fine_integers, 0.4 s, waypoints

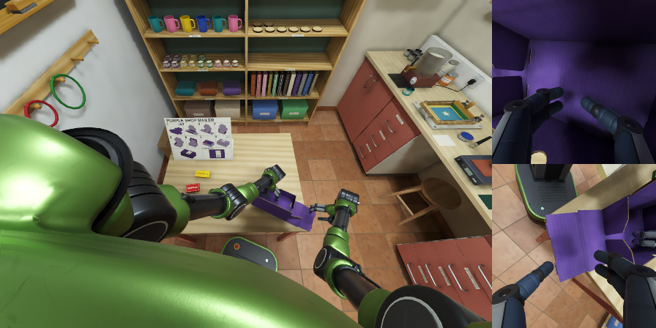R 448 -259 859, -14 51 -85, 16 86 49, 60, tips 0 -39 145, 12 37 146, -12 38 147. L 464 1 825, -19 -40 -90, -1 91 -41, 25, tips 0 19 143, 12 -24 147, -12 -24 147. Base. Camera 91 25 1812, 47 19 -86, 38 -93 0
44808,-25858,85895,-1784,-28504,-7789,6006,0,-3917,14512,1152,3748,14630,-1151,3850,14692,46402,113,82491,-480,-28914,6142,2533,0,1855,14337,1152,-2394,14655,-1152,-2381,14672,0,0,0

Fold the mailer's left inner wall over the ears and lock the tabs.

44940,-25974,85914,-1790,-28491,-7792,5994,0,-3893,14509,1152,3757,14624,-1151,3858,14685,46185,5,81614,-514,-28851,6265,5183,0,4539,14871,1151,-2324,14657,-1151,-2409,14680,5,14,1
